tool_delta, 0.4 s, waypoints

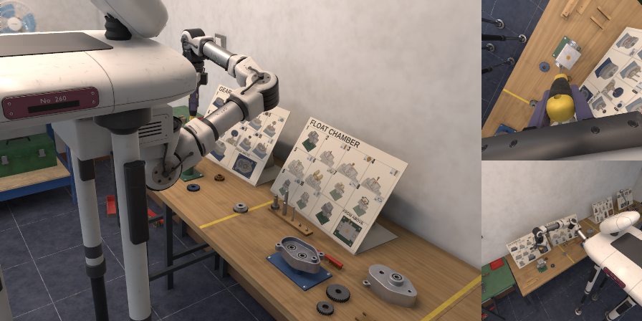R -135 466 1411, 3 100 -1, 8 0 100, 31. Base. Camera 753, 2 43 90, 100 -6 0

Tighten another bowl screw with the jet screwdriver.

R500499504501500539491 B500500500
